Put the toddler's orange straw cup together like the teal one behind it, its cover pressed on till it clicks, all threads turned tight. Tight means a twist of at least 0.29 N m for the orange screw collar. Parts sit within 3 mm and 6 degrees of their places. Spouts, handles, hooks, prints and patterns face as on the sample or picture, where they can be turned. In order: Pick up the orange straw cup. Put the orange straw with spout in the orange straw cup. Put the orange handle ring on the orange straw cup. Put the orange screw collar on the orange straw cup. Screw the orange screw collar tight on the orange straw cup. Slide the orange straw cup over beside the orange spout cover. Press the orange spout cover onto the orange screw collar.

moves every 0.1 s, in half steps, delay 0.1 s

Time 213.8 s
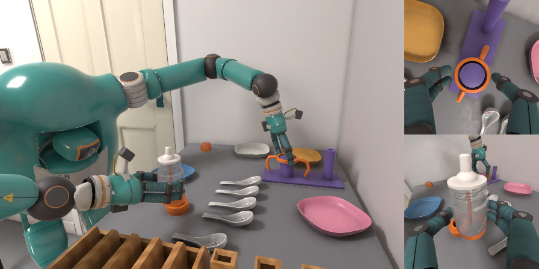C516 R480562375571525565568499426055t500461645i512533646m488533646e380520299 L563573429530595499496500400073t500545646i512456647m488455647e509502495

Lt500498500i500505500m500504500
Lt500496500i500505500m500505500
Lt500496500i500505500m500505500
Lt500495500i500505500m500505500
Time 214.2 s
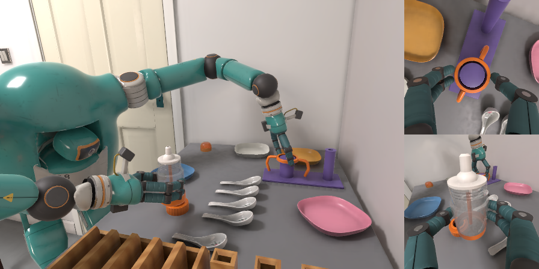C516 R480562375571525565568499426055t500461645i512533646m488533646e380520299 L562573429530595499496500400065t500543646i512462647m488460647e509502495

Lt500500499i500501500m500505500
Lt500501500m500505500
Lt500497500i500502500m500502500
Lt500490499i500506499m500504499
Lt500484498i500510498m500508498
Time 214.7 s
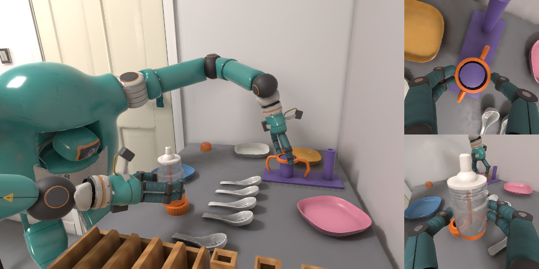C516 R480562375571525565568499426055t500461645i512533646m488533646e380520299 L563573429530595499496500400062t500543646i512463647m488464647e509502495

Li500511498m500510498
Lt500485498i500512498m500511498
hold
hold
hold
L500502500
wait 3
L500486500
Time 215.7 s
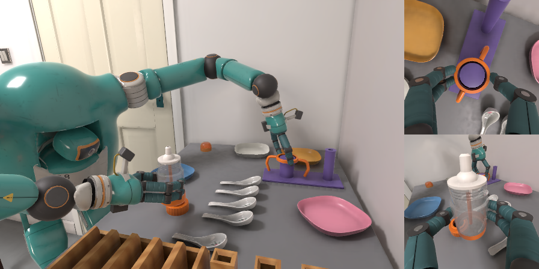C516 R480562375571525565568499426055t500461645i512533646m488533646e380520299 L563573429530595499496500400059t500540645i512464646m488464647e509502495

L500470500
L500450500
L500434500
L500414500e492474502
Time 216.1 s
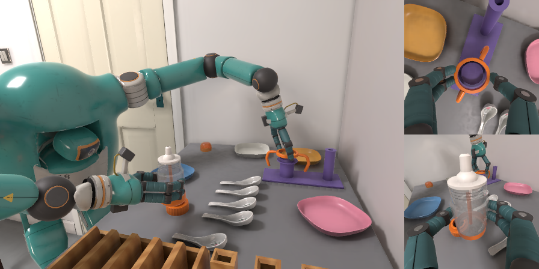C516 R480562375571525565568499426055t500461645i512533646m488533646e380520299 L563567429530595499496500400059t500540645i512464646m488464647e509501496

L500398500e495476498
L499390498e496482497
L494394496500504500500
L479398486500514500500
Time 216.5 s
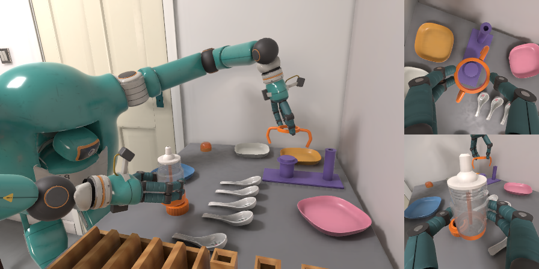C516 R480562375571525565568499426055t500461645i512533646m488533646e379520299 L562546429530595499496500400059t500540645i512464646m488464647e508496496

L463410476502522499500
L450434467502530499500
L441460463500536500500
L439482464500538500500
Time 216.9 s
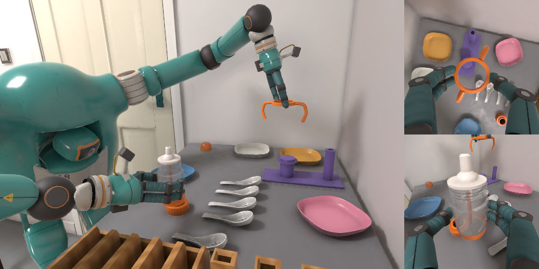C516 R480562375571525565568499426055t500461645i512533646m488533646e380520299 L555527425530595494480500402059t500540645i512464646m488464647e508493494

L439494464500536500500
L438498462501536502500
L440500461501538502500
L440500461498538501500
